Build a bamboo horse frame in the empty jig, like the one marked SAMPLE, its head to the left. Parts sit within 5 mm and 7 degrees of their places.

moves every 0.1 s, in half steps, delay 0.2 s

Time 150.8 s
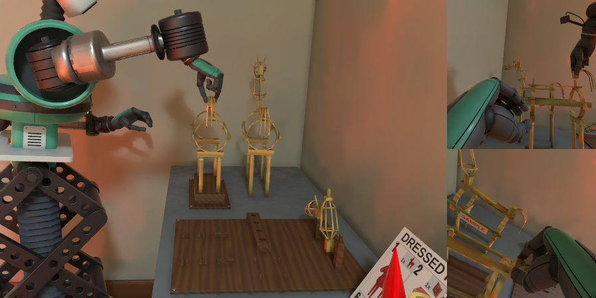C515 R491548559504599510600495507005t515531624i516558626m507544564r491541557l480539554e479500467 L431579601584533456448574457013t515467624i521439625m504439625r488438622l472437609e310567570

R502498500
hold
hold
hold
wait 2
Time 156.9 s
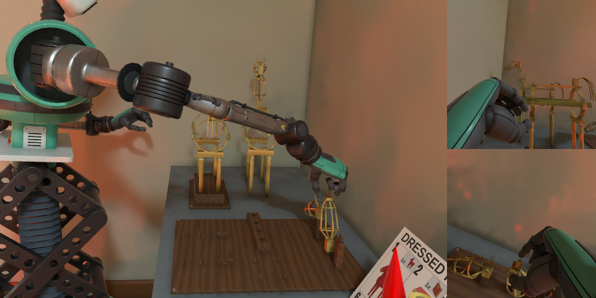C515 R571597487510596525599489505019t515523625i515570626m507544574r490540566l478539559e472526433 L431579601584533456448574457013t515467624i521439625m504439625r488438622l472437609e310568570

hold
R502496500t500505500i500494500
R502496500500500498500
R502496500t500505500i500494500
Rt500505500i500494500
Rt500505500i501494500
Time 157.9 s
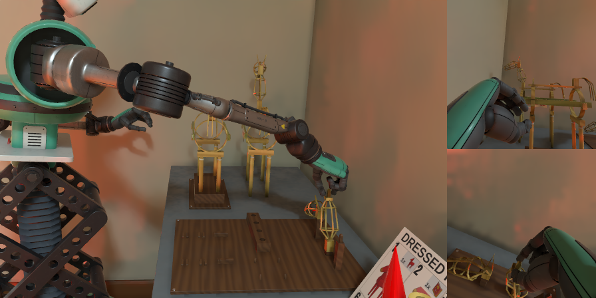C515 R572596487510596526599488505004t515533625i516559626m507544574r490540566l478539559e472526433 L431579601584533456448574457013t515467624i521439625m504439625r488438622l472437609e310568570

Rt500502499i500496499
Rt500505498i500494497r500500499
Rt501509497i502490496m500500497r500500497l501501498
Rt501513496i502489496
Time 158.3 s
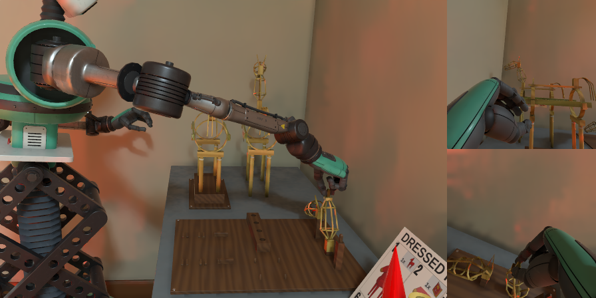C515 R572596487510596526599488505000t515536625i516555626m507544574r490540566l478539559e472526433 L431579601584533456448574457013t515467624i521439625m504439625r488438622l472437609e310568570

R500496500m500500497r500500497l501501497
R500482500i501489496m500500497r500500497
R500466500m500500497r500500497l500500498
R498456500m500500497r500500497l500500498
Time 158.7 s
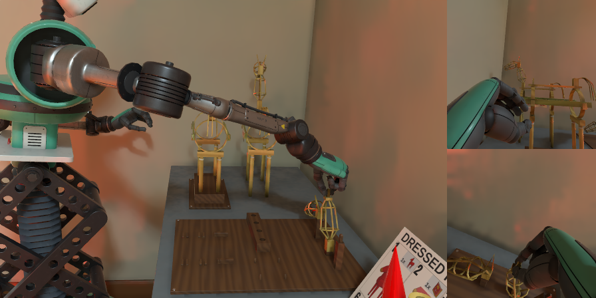C515 R572596487510596526599488505000t515537624i517554626m507544571r490540563l479540557e472526433 L431579601584533456448574457013t515467624i521439625m504439625r488438622l472437609e310568570

R498458500
R500474500m500500497r500501497l500501498
R500490500
Rt502511496m500500497r500501498l500501498
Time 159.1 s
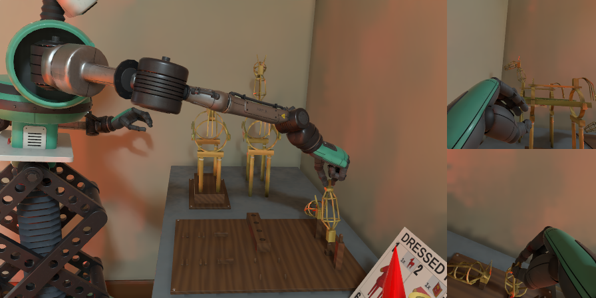C515 R572588487511596526599488505000t515537624i516554626m507544567r490540560l479540554e471524431 L431579601584533456448574457013t515467624i521439625m504439625r488438622l472437609e310568570

hold
Rm500501498r500501499l501499500
Ri502488496
hold
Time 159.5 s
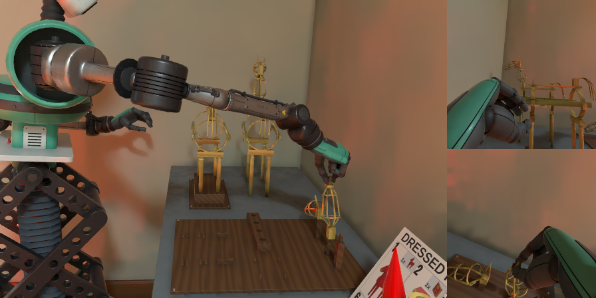C515 R572587487510596525599488505000t515537624i516554626m507544564r490541557l478541552e471523431 L431579601584533456448574457013t515467624i521439625m504439625r488438622l472437609e310568570

Rl501499501
hold
hold
hold
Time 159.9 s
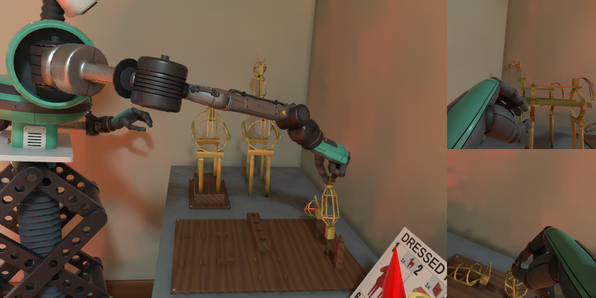C515 R572587487510596525599488505000t515537624i516554626m507545563r490542557l479540552e471523431 L431579601584533456448574457013t515467624i521439625m504439625r488438622l472437609e310568570

hold
hold
hold
R498476502
R496452506e497478492
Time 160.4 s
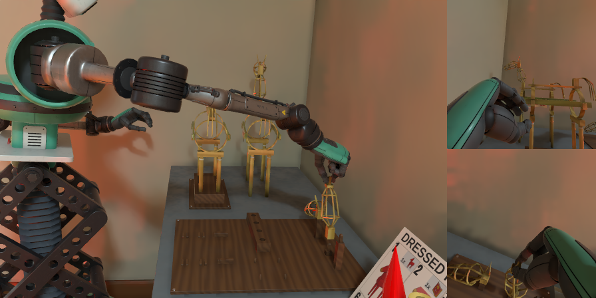C515 R572587487510596525599488505000t515537624i516554626m507545563r490542557l479539553e471523431 L431579601584533456448574457013t515467624i521439625m504439625r488438622l472437609e310568570

R489426517e495470490
R475416532e495470490
R462418555e496472494
R448436572500500502500e500478500
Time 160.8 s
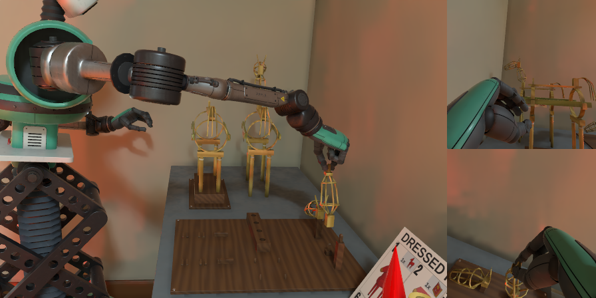C515 R571577490511596526599488505000t515537624i516554626m507545563r490542557l479539553e471520430 L431579601584533456448574457013t515467624i521439625m504439625r488438622l472437609e310568570

R441446586e504482506
R439452589e507480515
R439454589e510480521
R439452589502500500500e512480525
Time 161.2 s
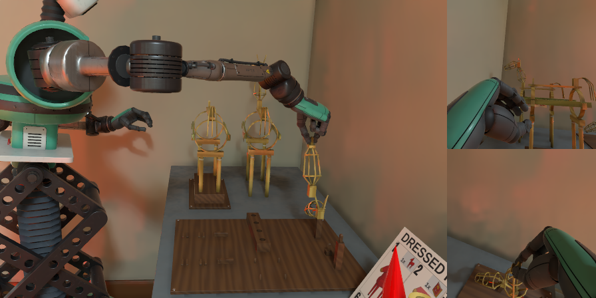C515 R560564504511596526599488504000t515537624i516554626m507545563r490542557l479539553e470515429 L431579601584533456448574457013t515467624i521439625m504439625r488438622l472437609e310568570

R437458589e515478533
R439456589
R439454589
R437458589500500502500
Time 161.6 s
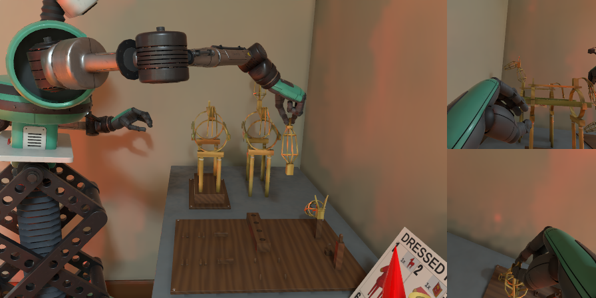C515 R547554523511596526599488504000t515537624i516554626m507545563r490542557l479539553e473511434 L431579601584533456448574457013t515467624i521439625m504439625r488438622l472437609e310568570

R439454589
R439454589e515468563
R439454589e511466565
R437454589e508468571
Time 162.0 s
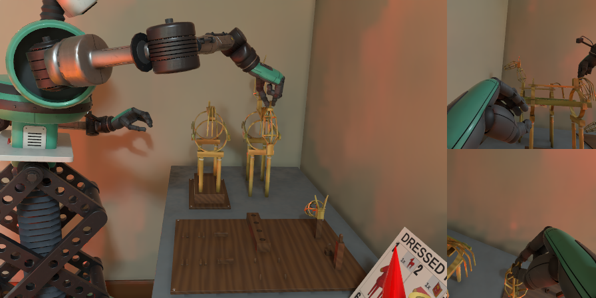C515 R535545541511596526599488504000t515537624i516554626m507545563r490542557l479539553e476507444 L431579601584533456448574457013t515467624i521439625m504439625r488438622l472437609e310567570

R437454589e504470573
R437456587500502502500e500468580
R439456587e495470584
R439454589e489470585
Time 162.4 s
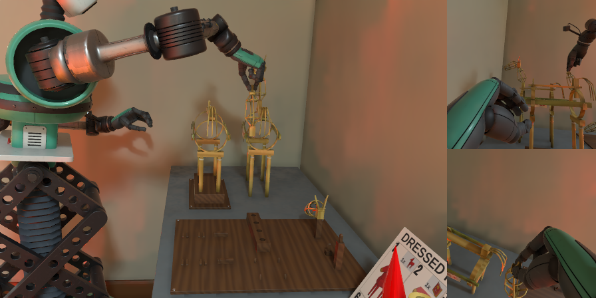C515 R522536559510596526599488503000t515537624i516554626m507545563r490542557l479539553e478500458 L431579601584533456448574457013t515467624i521439625m504439625r488438622l472437609e310567570

R437454589
R437454587
R437454587502500500500
R437454587e463472591
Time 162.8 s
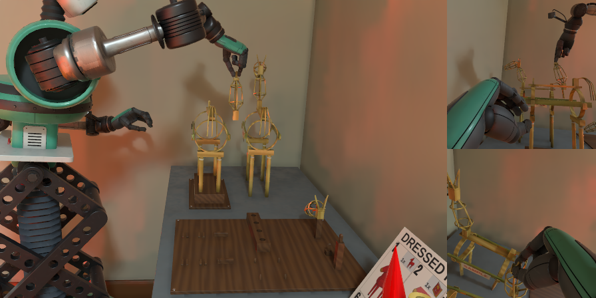C515 R510527577510596526599489503000t515537624i516554626m507545563r490542557l479539553e476494476 L431579601584533456448574457013t515467624i521439625m504439625r488438622l472437609e310568570

R437456589
R439456587
R439458584
R446464576
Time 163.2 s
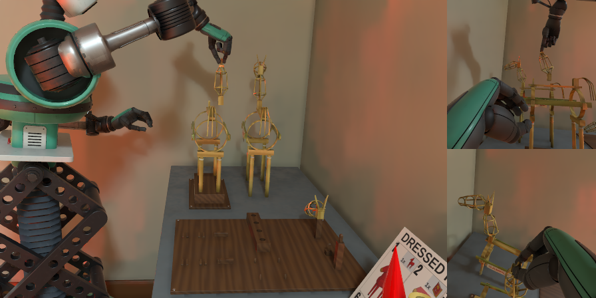C515 R497518596510596526599489502000t515537624i516554626m507545563r490542557l479539553e469489494 L431579601584533456448574457013t515467624i521439625m504439625r488438622l472437609e310567570

R459490557
R477516534
R491524513502502500500
R498518504
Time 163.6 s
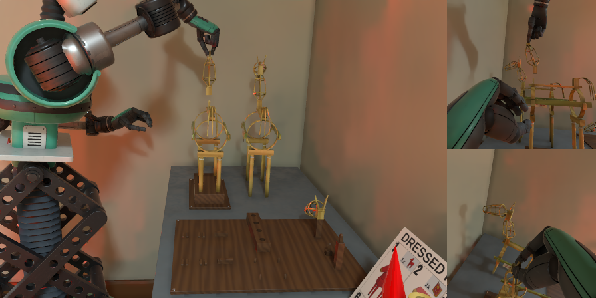C515 R487513610510596526599489502000t515537624i516554626m507545563r490542557l479539553e458487511 L431579602584533456448574457013t515467624i521439625m504439625r488438622l472437609e310567570

R500510500
hold
R500502500
Re498494498
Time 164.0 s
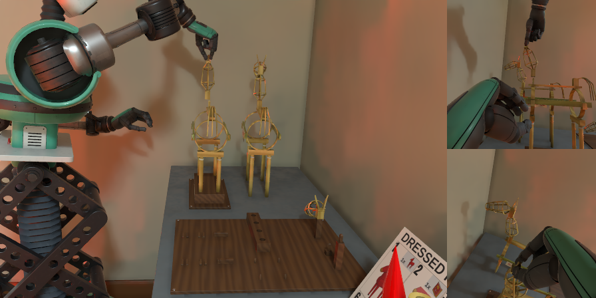C515 R487517611510596527599489501000t515537624i516554626m507545563r490542557l479539553e458489512 L431579601584533456448574457013t515467624i521439625m504439625r488438622l472437609e310567570

R502500498
hold
hold
R506496498
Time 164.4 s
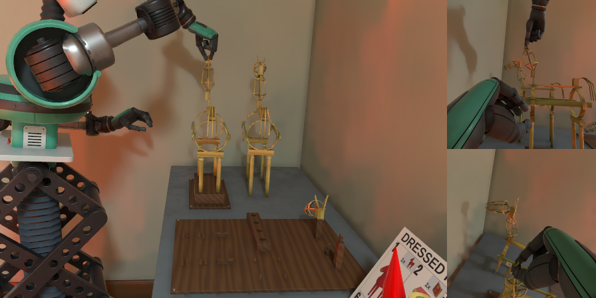C515 R487517611510596527599489501000t515537624i516554626m507545563r490542557l479539553e458489512 L431579601584533456448574457013t515467624i521439625m504439625r488438622l472437609e310567570

R514496497
R512496497
R506498498500502500500
hold
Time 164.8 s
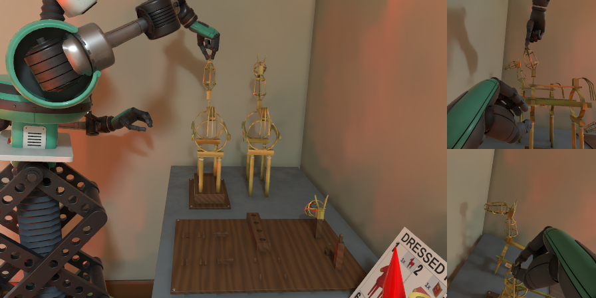C515 R489516610510596527599489501000t515537624i516554626m507545563r490542557l479539553e458489512 L431579601584533456448574457013t515467624i521439625m504439625r488438622l472437609e310567570

hold
hold
hold
R498500498
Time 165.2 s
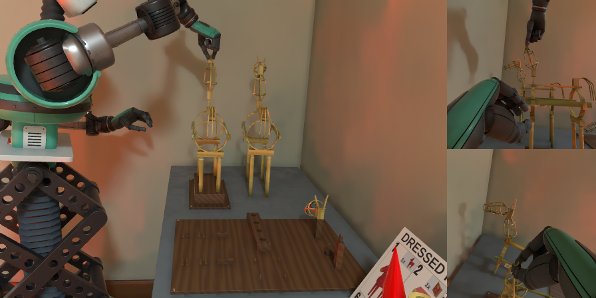C515 R489516610511596527599489501000t515537624i516554626m507545563r490542557l479539553e458489512 L431579601584533456448574457013t515467624i521439625m504439625r488438622l472437609e310567570

hold
hold
hold
R500504500
R498510500
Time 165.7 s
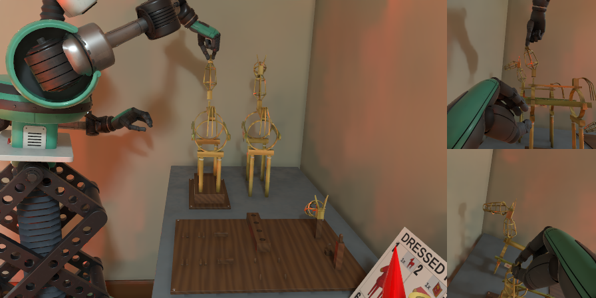C515 R489516610511596527599489501000t515537624i516554626m507545563r490542557l479539553e458489512 L431579601584533456448574457013t515467624i521439625m504439625r488438622l472437609e310567570

R498514500
R500516498
R500520498
R500522500
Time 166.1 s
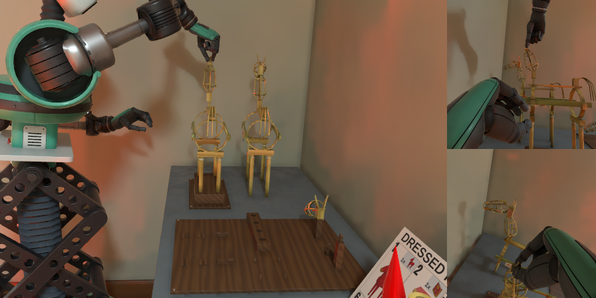C515 R488518610511596527599489501000t515537624i516554626m507545563r490542557l479539553e459489512 L431579601584533456448574457013t515467624i521439625m504439625r488438622l472437609e310567570

R500522502498498500500
R500518502498498498500
R496514506496500498500
R496510506494500498500
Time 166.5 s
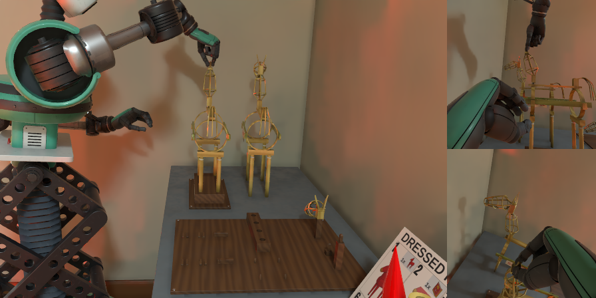C515 R489523610511596526599489501000t515537624i516554626m507545563r490542557l479539553e460491511 L431579601584533456448574457013t515467624i521439625m504439625r488438622l472437609e310567570

R496506506496500498500
hold
hold
hold
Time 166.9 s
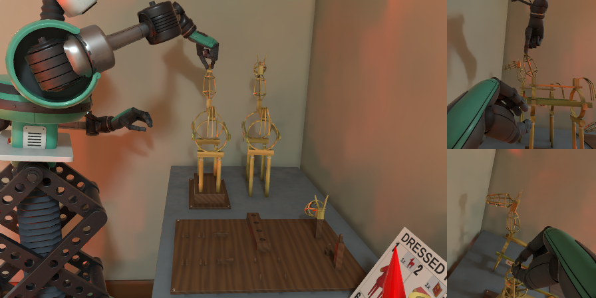C515 R488525611512596524599487502000t515537624i516554626m507545563r490542557l479539553e459492513 L431579601584533456448574457013t515467624i521439625m504439625r488438622l472437609e310567570

hold
R500498500t501506498i501494498l500499501
Rt499500500i500499500l500500501
Rt500499500i500501500l500501500
R500494498t500499500i500501500l500501500
R502476496t501498500i500502500
R507462491t501498500i500503500
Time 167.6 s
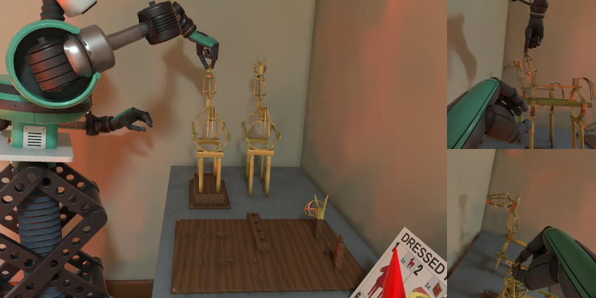C515 R488525611512596524599487502000t515535624i516555626m507545563r490542557l479540553e459492513 L431579601584533456448574457013t515467624i521439625m504439625r488438622l472437609e310567570

R523472468t500492500i499510499m500498503r500498502l500500502e516484469
R543496441t500487500i499515499m500498505r500497503l501498503e541488439
R556524424t500483500i499518500m500499507r500499506e556502420
R561542418502498502500t500488500l501499502e559512412
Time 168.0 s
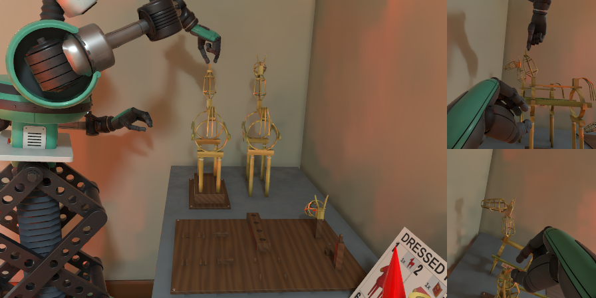C515 R491519607513596524599487502008t515530624i516561626m507544565r490541558l478540554e459490511 L430579602584533456448574457013t515467624i521439625m504439625r488438622l472437609e310568570

R561552418t500495500i500507500m499501506r500500503l500500502
R561552418r500500502
R558554420500500502500r500500502
R558554420m500500501l500501501
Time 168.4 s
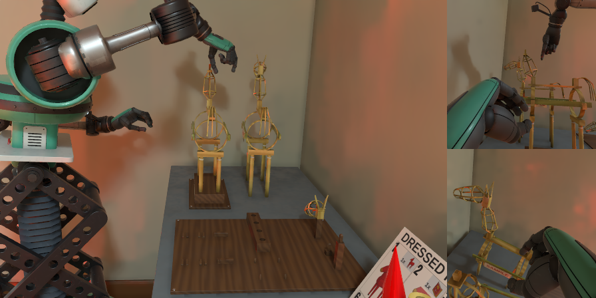C515 R503528590511596525599488502029t515516624i515577626m506543572r490540563l479538557e471491493 L431579601584533456448574457013t515467624i521439625m504439625r488438622l472437609e310568570

R561554418500498502500r500500502e524526422
R561554418l500501501e518524421
R561550418e512526423
R558554420502500502500e508528424
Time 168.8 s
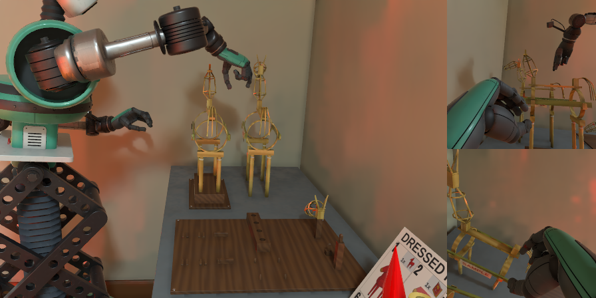C515 R515539574510596526599489503029t515516624i515578625m506544574r491540566l479539559e478498476 L431579601584533456448574457013t515467624i521439625m504439625r488438622l472437609e310568570

R560552420
R561554418
R561552418500498502500
R559552418
